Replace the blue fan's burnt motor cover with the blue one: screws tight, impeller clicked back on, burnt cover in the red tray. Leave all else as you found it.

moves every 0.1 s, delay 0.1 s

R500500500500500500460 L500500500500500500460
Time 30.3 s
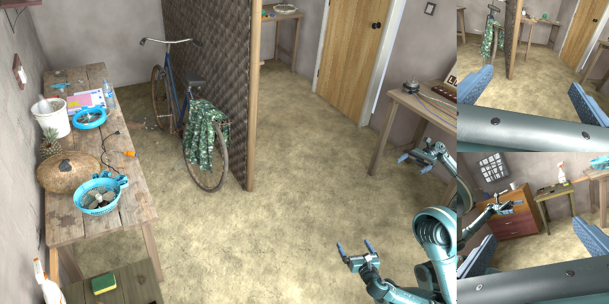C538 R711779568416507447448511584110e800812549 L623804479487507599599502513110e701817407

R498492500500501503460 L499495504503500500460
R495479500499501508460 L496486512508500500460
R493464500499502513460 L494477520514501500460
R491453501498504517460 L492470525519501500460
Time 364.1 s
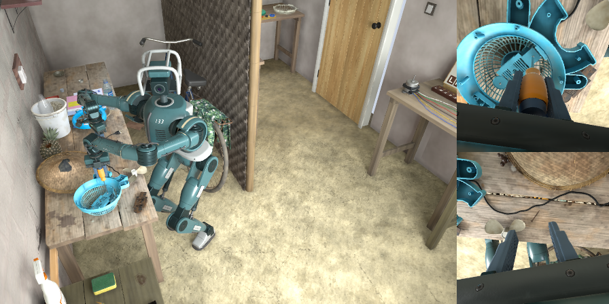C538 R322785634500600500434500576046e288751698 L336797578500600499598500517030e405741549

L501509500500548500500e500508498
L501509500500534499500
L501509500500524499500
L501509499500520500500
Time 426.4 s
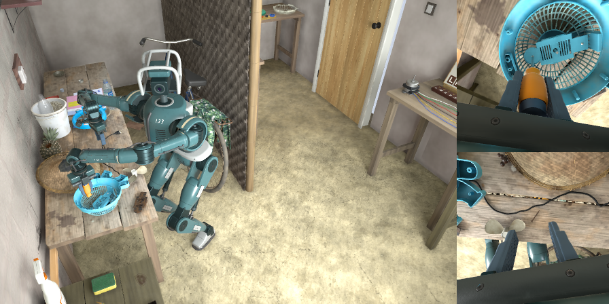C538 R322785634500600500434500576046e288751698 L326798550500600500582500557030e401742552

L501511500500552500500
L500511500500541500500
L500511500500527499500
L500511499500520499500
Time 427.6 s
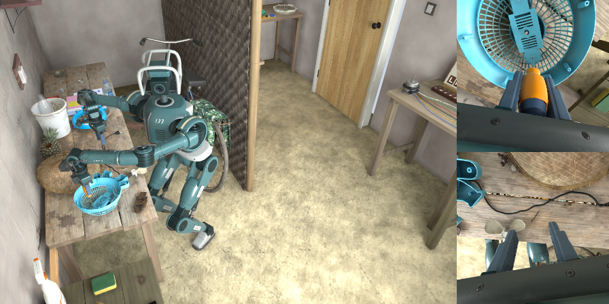C538 R322785634500600500434500576046e288751698 L326798550500600500559500419030e401745551

L500511499499555501500
L500511499499555501500
L499511499500554500500e501506499
L499511499500554500500e500505499
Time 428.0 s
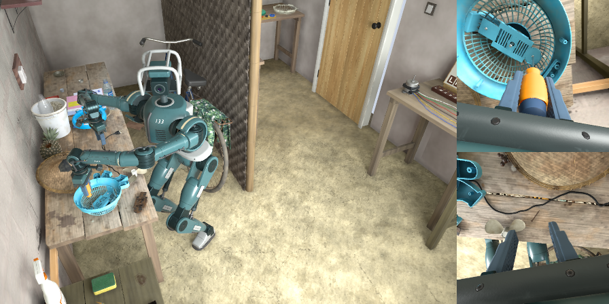C538 R322785634500600500434500576046e288751697 L326798550500600499485499401030e402746551

L499511500500555501500e501506498
L499511500500555501500e501507498
L499511500500552501500e501507498
L499511500500540500500e501506499
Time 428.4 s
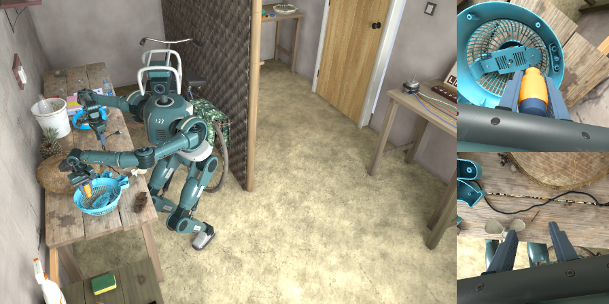C538 R322785634500600500434500576046e288751698 L326798550500600500415500447030e401747551

L499511500500527500500
L499511500500521500500
L500511500501519501500
L500511500501519500500
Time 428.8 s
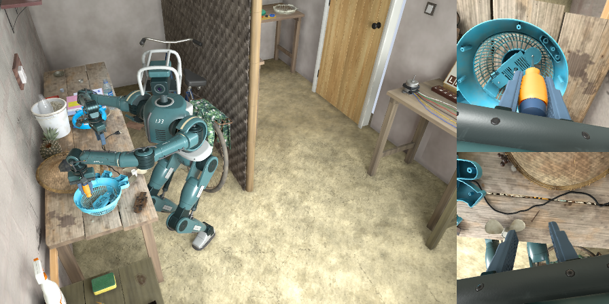C538 R322785634500600500434500576046e288751698 L326798550500600499403500474030e401747551

L499511501500519500500
L499511501500521500500
L500511500501522500500
L500511500501518500500
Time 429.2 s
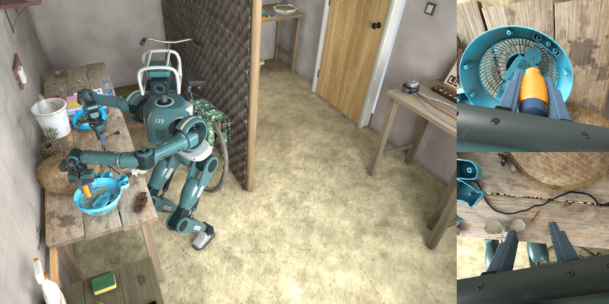C538 R322785634500600500434500576046e288751698 L326798550500600499400500501030e401748551

L500511501501512500500
L500511501500509500500
L499511501501509500500
L499511500501509500500
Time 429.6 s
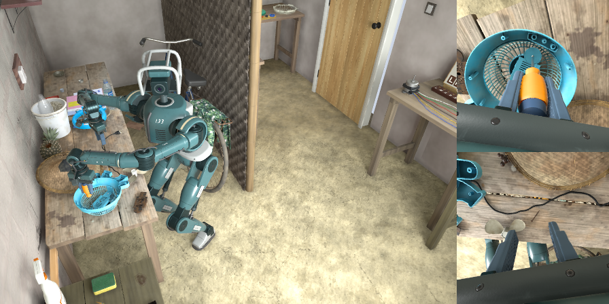C538 R322785634500600500434500576046e288751698 L326798550499600500402500519030e401748551

L499511500501510500500e502503499
L500511501500515500500e500501499
L500511501500520500500
L500511501501523500500
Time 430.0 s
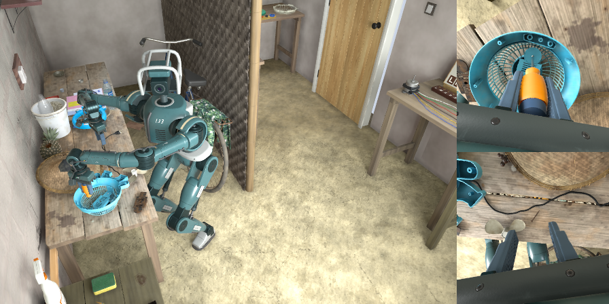C538 R322785634500600500434500576046e288751698 L326798550499600499406500534030e401747551

L500511500501524500500
L500511500501524500500
L500511500501523500500
L500511501500518500500
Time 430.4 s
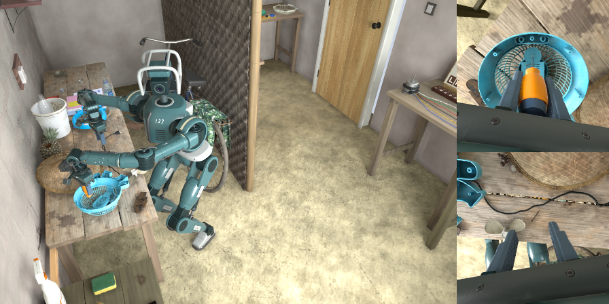C538 R322785634500600500434500576046e288751698 L326798550499600500421499562030e401748551

L500511501500513499500
L499501499500500500500
hold
hold
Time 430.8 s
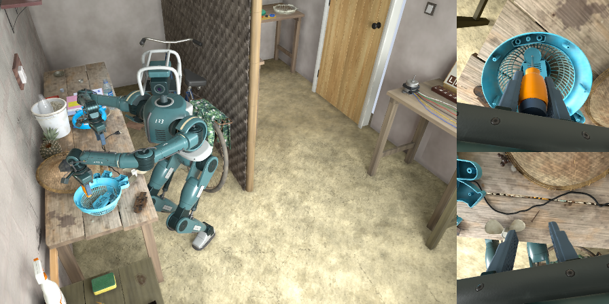C538 R321785634500600500434500576046e288751698 L326798550499600500427500568030e401749551

hold
L500501500
hold
R507505499500498500500 L500499500
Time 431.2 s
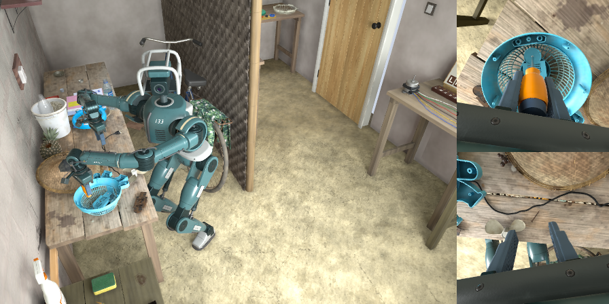C538 R321785634500600500434500576046e288751698 L326798550499600500427500568030e401749550

R519512497500495500500 L500495500
R532519495500492500500 L500485500
R542525494500490500500 L500474500
R546528493500489500500 L501463500
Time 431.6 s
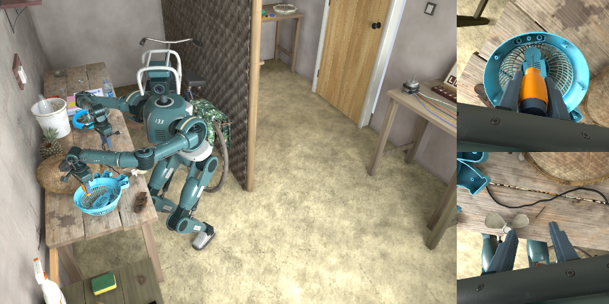C538 R331791632500600500428500570046e287752692 L326794550499600500427499568030e401747551

R547529492500489499500 L502454499
R546530493500489499500 L513456495497500502500e513476496
R543531494500489500500 L529466489492500504500e535478481
R535532494500491500500 L542480483490500506500e551486471
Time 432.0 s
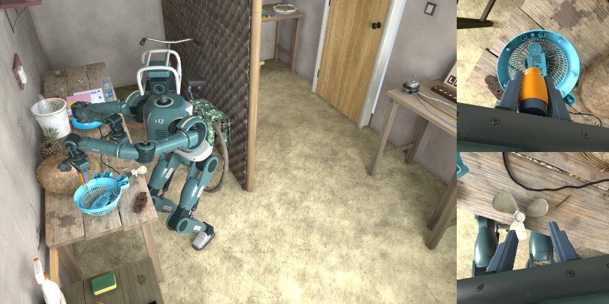C538 R351803629500600500418500557046e288757671 L329776548497600496427500568030e403739552

R524535496500494499500 L547490480489499506500e557493472
R512533498499497499500 L549495480488499506500e559497476
R504527499 L550496480488499506500e560500481
R501516500 L550495481488500507500e560502486
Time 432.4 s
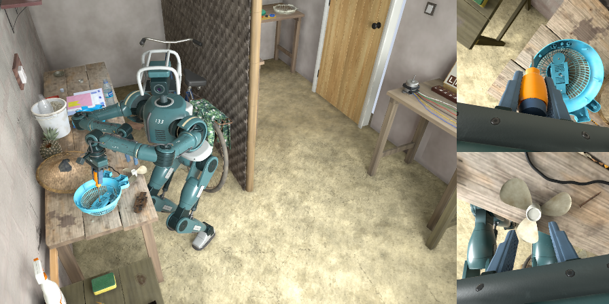C538 R360819627500600500413500550046e292767659 L352771538486596477426505567030e433734538

R500507500 L550496481488500507500e559504491
L549495481488500507500e559506496
L550495480488499506500e558507501
L550495480488499506500
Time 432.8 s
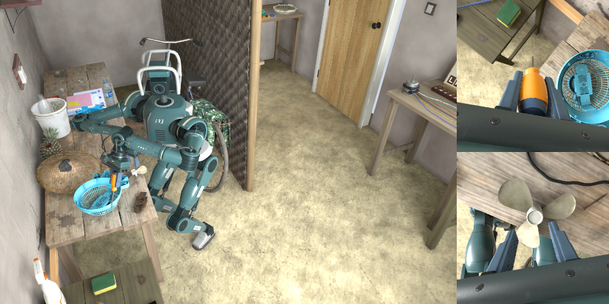C538 R360821627500600500413500550046e292768659 L374769530475588460425509566030e459737535

L550494480488499507500
L549494481488500507500
L549494481488500506500
L545495483489499506500
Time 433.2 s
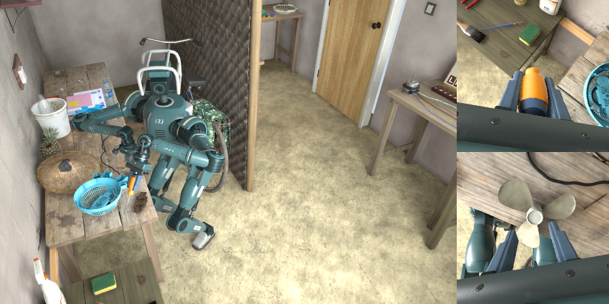C538 R360821627500600500413500550046e292768659 L392767522467578447424511564030e479743538

L537496486491499505500
L524497491494499503500
L510499496
L501500499
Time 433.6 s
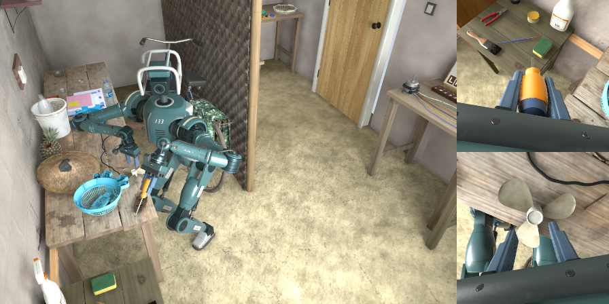C538 R360821627500600500413500550046e292768659 L406765517463569438422513562030e497750547

hold
hold
R500504500
R499509500
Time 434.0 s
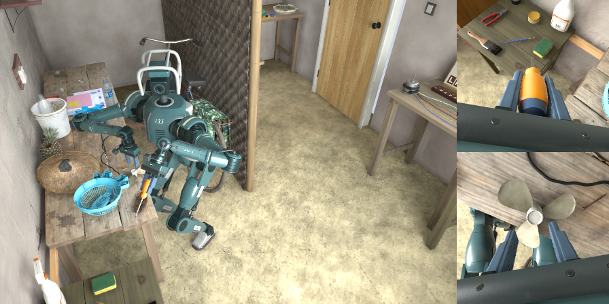C538 R360821627500600500413500550046e292768659 L405765517463570438422514562030e497750548

R497515499
R497518499
R498519500
R499517500
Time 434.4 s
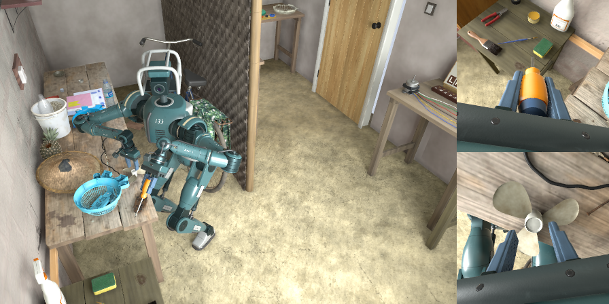C538 R359827627500600500413500550046e292771661 L405765517463570438422514562030e497750548

R500513499
R500510499
R500506500
R500503501
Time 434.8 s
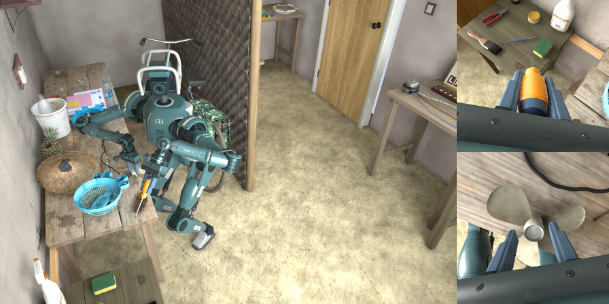C538 R359833626500600500413500550046e292775662 L405765517463570438422514562030e497750548

hold
hold
R500500500500500500460
R500500500500500500460
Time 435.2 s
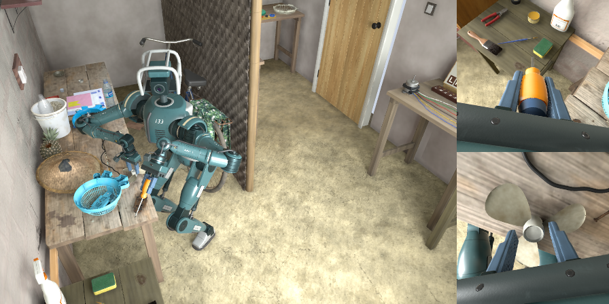C538 R359833627500600500413500550041e292775662 L405765517463570438422514562030e497750548

R500500500500500500460
hold
hold
hold
R500489500e499490497
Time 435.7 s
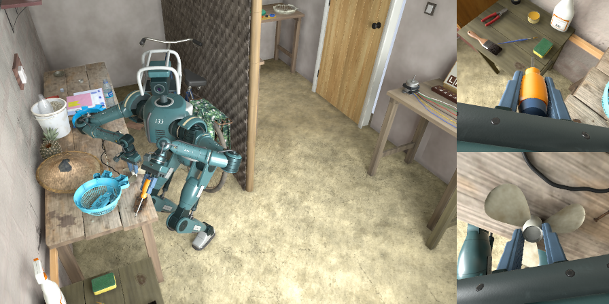C538 R359833627500600500413500550028e292775662 L405765517463570438422514562030e497750548

R500477500
R500466500
R500460500
R500458500
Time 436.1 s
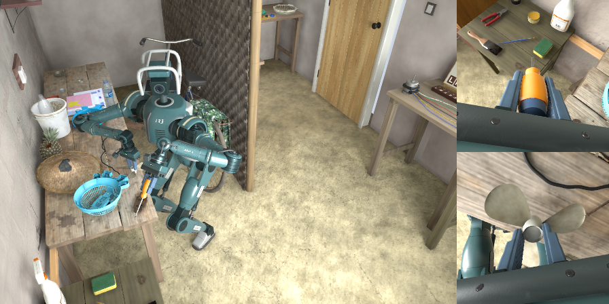C538 R359822626500600500414500550027e291767660 L405765517463570438422514561030e497750548

R500458500
R499457500
R498459496501501500500
R492469482501505500500
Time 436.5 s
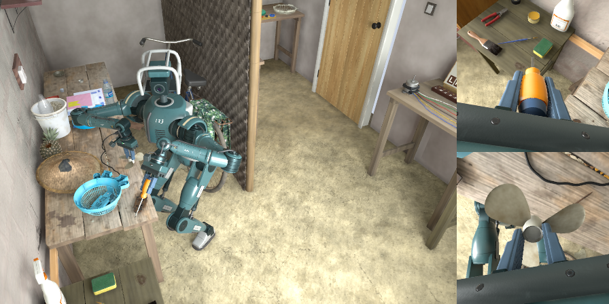C538 R359803626500600500414500550027e291756659 L405765517463570438422514561030e497750548

R486481466500508500500
R482492456500510500500
R480499452500512500500
R479502452500512501500
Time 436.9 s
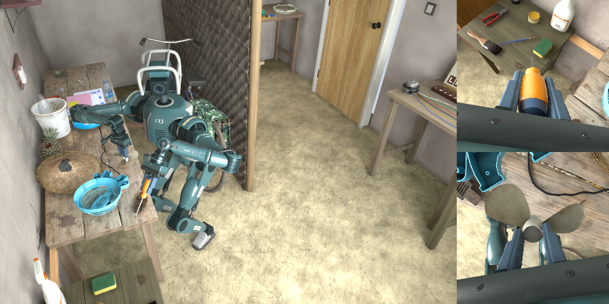C538 R353796614501600500419500559027e292753656 L405765517463570438422514561030e497750548

R479503451499512501500e507498485
R480503450499512500500
R479502450499512500500
R479503451499512501500
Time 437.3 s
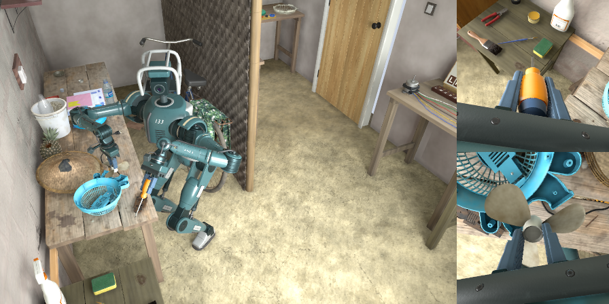C538 R344797594501600501431500572027e295753649 L405765517463570438422514561030e497750547

R479503451499512501500
R479503450499512501500
R480504453499512500500
R486508467499508500500e514500483
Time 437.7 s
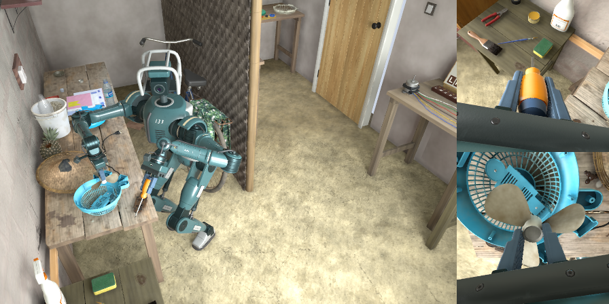C538 R335798573500600501445500583027e302754639 L405765517463570438422514561030e497750547

R492512482499504501500e508502490
R496509492499502501500e503503496
Re501501498
hold
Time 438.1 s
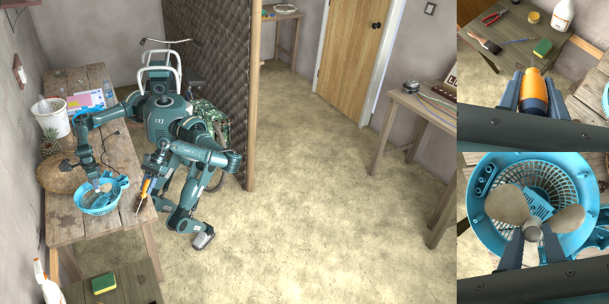C538 R330801563500600500452500588027e306754634 L405765517463570438422514561030e497750548

hold
R501505501
R503511502
R504516503
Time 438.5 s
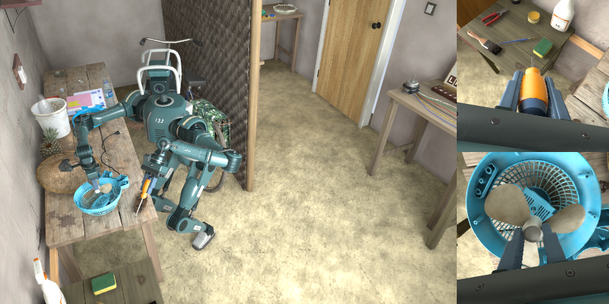C538 R331802563500600500452500588027e306755634 L405765517463570438422514562030e497750548

R504518503
R504516503
R503513503
R502507502
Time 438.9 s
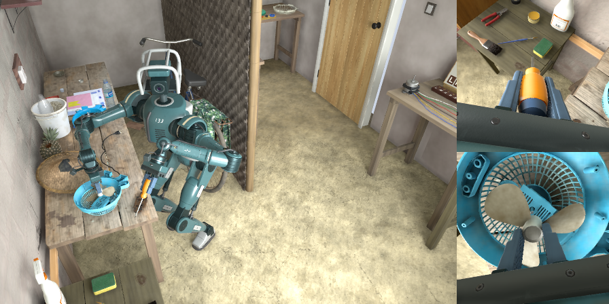C538 R332809564500600500452500588027e305758634 L405765517463570438422514562030e497750548

hold
hold
hold
hold
R499503499499500503500
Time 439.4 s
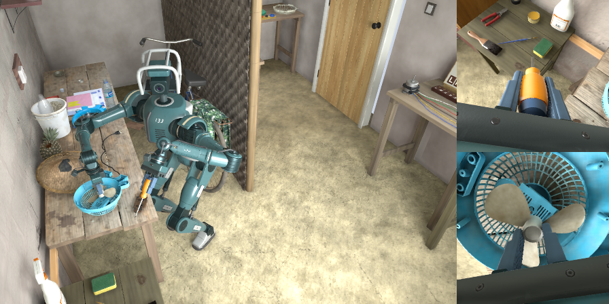C538 R333811565500600500452500588027e305760635 L405765517463570438422514562030e497750548

R498507498497500505500
R497507497496500506500
R497505498496500506500
R498504499497500505500
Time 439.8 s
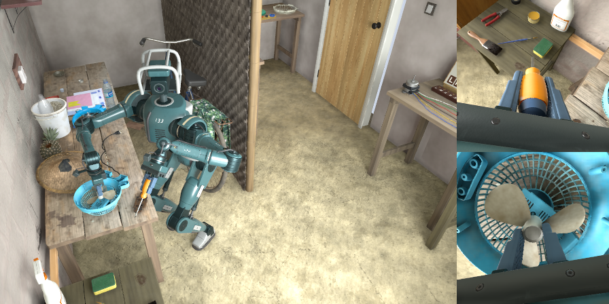C538 R332813564493600496452500588027e305760635 L405765517463570438422514562030e497750548

R499503500498500504500
hold
hold
hold
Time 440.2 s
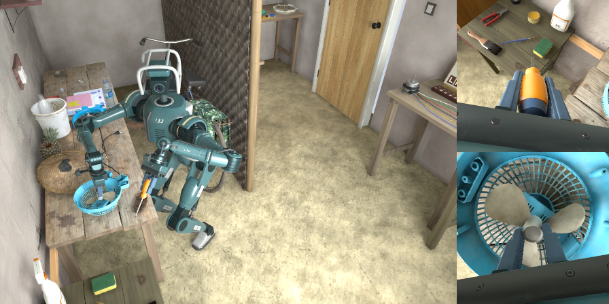C538 R331814564488599493452500588027e305760635 L405765517463570438422514562030e497750548

R500500500
R500502500
R500503500
R500503500
R500502500
R500500500
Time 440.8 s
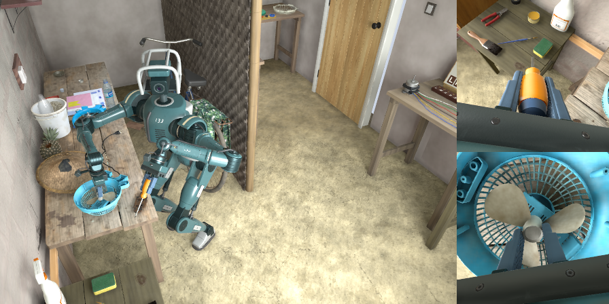C538 R331815564488599493452500588027e305760635 L405765517463570438422514562030e497750548

hold
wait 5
R499500499
hold
R499501499
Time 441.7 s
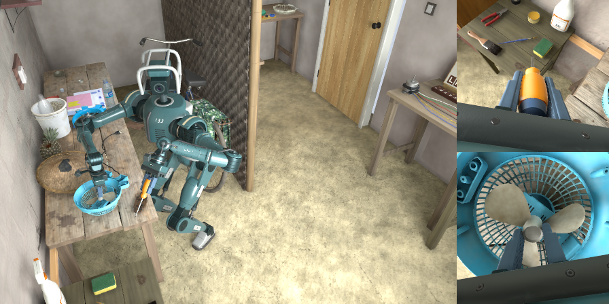C538 R331815564488599494452500588027e305760635 L405765517463570438422514562030e497750548

R499501499
R498501499
R498501499
R498501499501500497500
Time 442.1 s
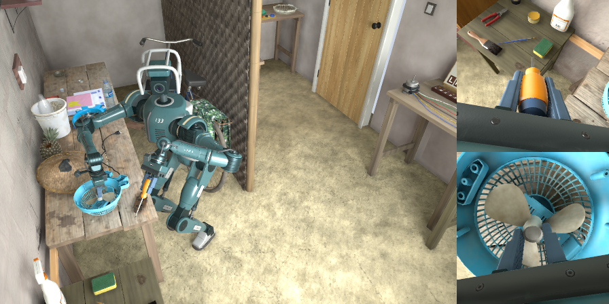C538 R331815564488599494452500588027e305760635 L405765517463570438422514562030e497750548

R498501498503500494500
R498501498504500492500
R498501498504500493500
R499502499502500496500
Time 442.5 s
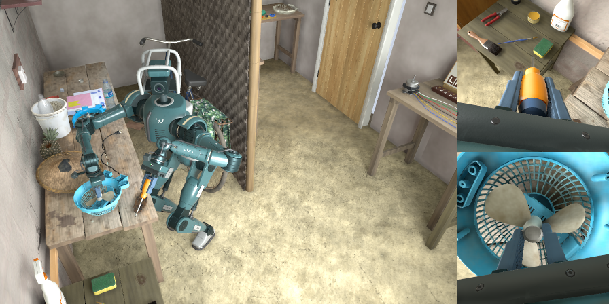C538 R330815563496600498452500588027e305761634 L405765517463570438422514562030e497750548

hold
hold
R501503501
R501504501
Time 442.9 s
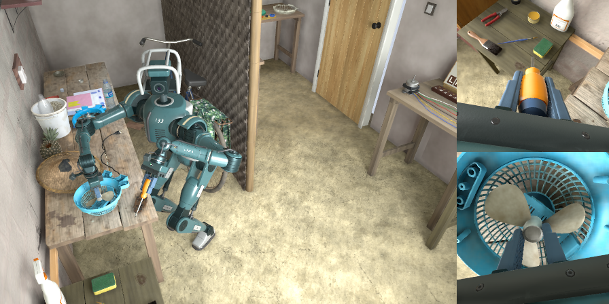C538 R330815563499600499452500588027e305762634 L405765517463570438422514562030e497750548

R501505501501500499500
R500507501
R501509501
R500500500500500500500
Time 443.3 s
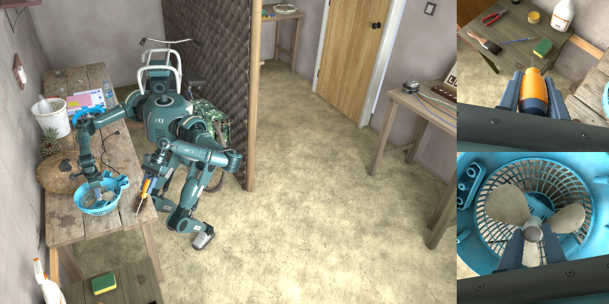C538 R330815563500600500452500588027e306762634 L405765517463570438422514562030e497750548

hold
hold
hold
hold
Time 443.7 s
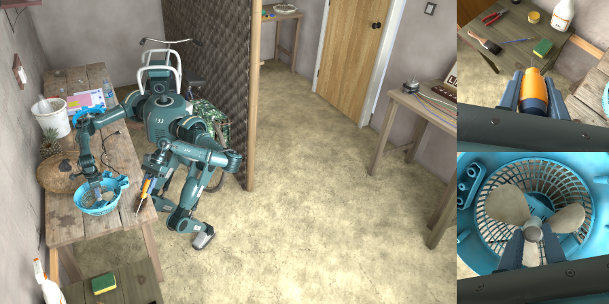C538 R330815563500600500452500588027e306762634 L405765517463570438422514561030e497750548

hold
R501498501
R501495502
R501495502498500504500
R502498502496500508500
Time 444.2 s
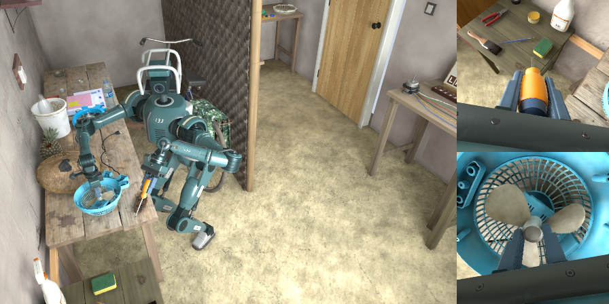C538 R330814563499600499452500588027e305761635 L405765517463570438422514562030e497750548

R503500502495500508500
R503501501496500506500
R502501501498500504500
R501500500
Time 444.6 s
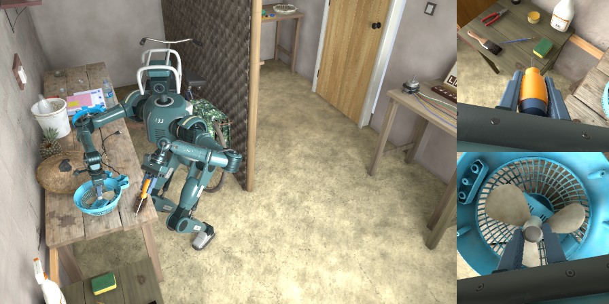C538 R331814564489599494452500588027e304760635 L405765517463570438422514562030e497750548

hold
hold
hold
R500501500
hold
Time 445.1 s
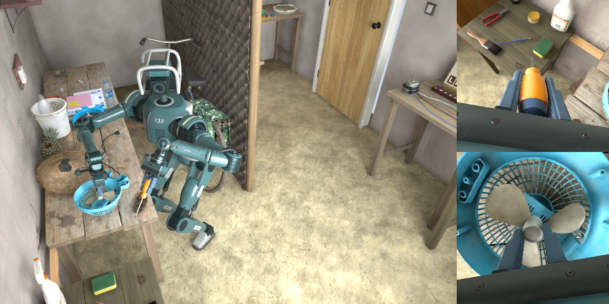C538 R331814564488599493452500588027e305760635 L405765517463570438422514562030e497750548

R500502500
R500503500
hold
R500502500
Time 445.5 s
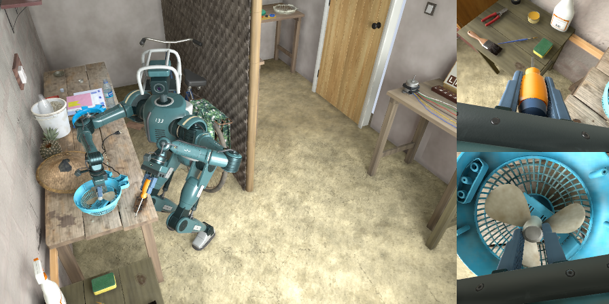C538 R331815564488599493452500588027e305761635 L405765517463570438422514562030e497750548

R500502500
R500503500
R500500500
hold
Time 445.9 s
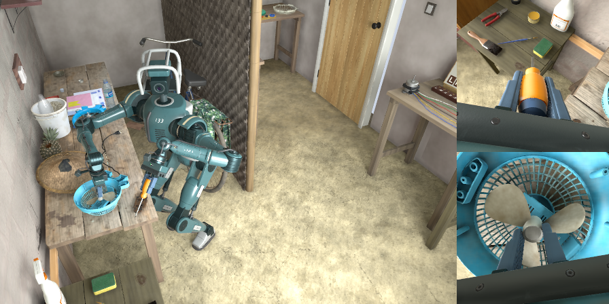C538 R331815564488599493452500588027e305761635 L405765517463570438422514562030e497750548

hold
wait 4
R499500500
hold
R498501500
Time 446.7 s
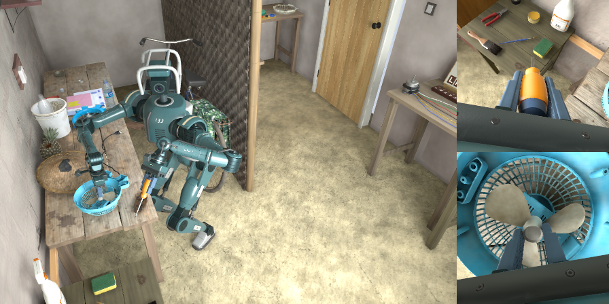C538 R331815564488599493452500588027e305761635 L405765517463570438422514562030e497750548

R498501499
R498501499
R498501499
R498501499502500497500
